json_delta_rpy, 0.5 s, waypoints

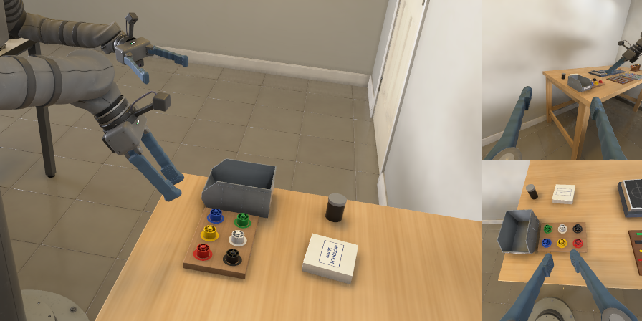R 560 -276 134, 58 1 -81, 2 -100 0, 36. L 473 248 154, 75 -66 -7, -66 -74 -12, 124. Camera 661 -1083 690, 3 85 -52, 100 2 8

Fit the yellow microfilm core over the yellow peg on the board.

{"right": {"position": {"x": -24.0, "y": 0.5, "z": 20.1}, "rotation": {"roll": -0.1, "pitch": 0.4, "yaw": 0.0}}, "left": {"position": {"x": 0.1, "y": 0.0, "z": -0.1}, "rotation": {"roll": 0.0, "pitch": 0.0, "yaw": 0.1}}}
